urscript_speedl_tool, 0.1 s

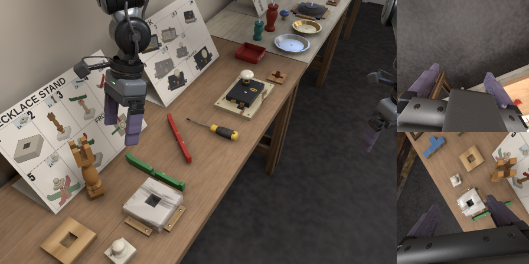R -172 509 524, -18 92 -34, -60 17 78, 94. L 450 586 563, 0 100 0, -95 0 -33, 94. Base. Camera 1580, 0 70 71, 100 0 0

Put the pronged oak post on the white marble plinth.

speedl(in_tool([0.144, 0.189, -0.095, -0.39, 0.02, 0.10]), a=5) # right
rq_move(0) # right
speedl(in_tool([0.000, 0.000, 0.000, 0.00, 0.00, 0.00]), a=5) # left
rq_move(0) # left
set_base([0.000, 0.000, 0.00])
